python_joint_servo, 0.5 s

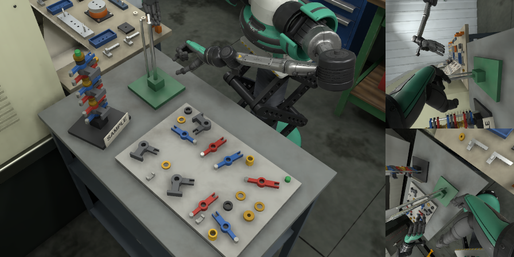R joints 1 76 30 119 122 -81 105, 403 -235 247, -2 99 -17, 40 -15 -90, 96, tips 15 -12 123, 21 106 124, 4 106 125, -13 107 122, -28 104 102. L joints 137 56 -129 134 42 -6 0, 456 10 184, 76 -33 -56, 30 94 -14, 29, tips 15 -16 125, 15 -77 126, 6 -44 74, -10 -41 66, -22 -39 60. Torso joints 230. Base. Camera 918 925 1079, -31 -55 -77, -86 50 -1
right.servo_j([0.009, 1.330, 0.516, 2.080, 2.121, -1.414, 1.832])
right.gripper.move(0.096)
right.move_thumb(0.015, -0.012, 0.123)
right.move_index(0.021, 0.106, 0.124)
right.move_middle(0.004, 0.106, 0.125)
right.move_ring(-0.013, 0.107, 0.122)
right.move_little(-0.028, 0.104, 0.102)
left.servo_j([2.387, 0.985, -2.260, 2.330, 0.729, -0.107, 0.002])
left.gripper.move(0.029)
left.move_thumb(0.015, -0.016, 0.125)
left.move_index(0.015, -0.077, 0.126)
left.move_middle(0.006, -0.044, 0.074)
left.move_ring(-0.010, -0.041, 0.066)
left.move_little(-0.022, -0.039, 0.060)
torso.move(0.230)
base.move(0.000, 0.000, 0.000)

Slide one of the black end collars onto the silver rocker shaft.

right.servo_j([0.010, 1.332, 0.516, 2.080, 2.121, -1.413, 1.833])
left.servo_j([2.423, 0.825, -2.162, 2.316, 1.089, -0.584, 0.303])
left.gripper.move(0.030)
left.move_thumb(0.014, -0.016, 0.125)
left.move_index(0.015, -0.078, 0.126)
left.move_little(-0.021, -0.039, 0.060)
